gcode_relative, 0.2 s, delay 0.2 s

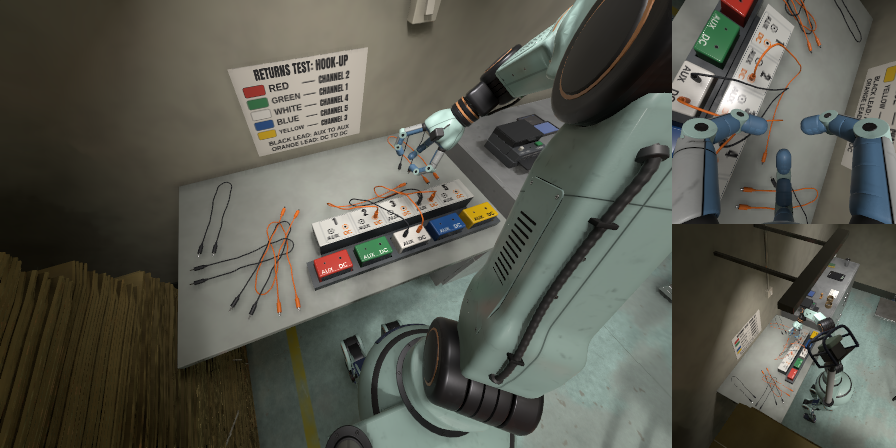R 422 -134 1085, 17 55 -82, 98 -3 18, 40, tips 0 -28 132, 25 14 133, -24 14 133. Base. Camera 38 189 1503, 51 -17 -85, -31 -95 0

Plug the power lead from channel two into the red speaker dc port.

G91 G1 X27.6 Y-28.0 Z-7.7 A-7.2 B1.0 C-1.4 S40.7
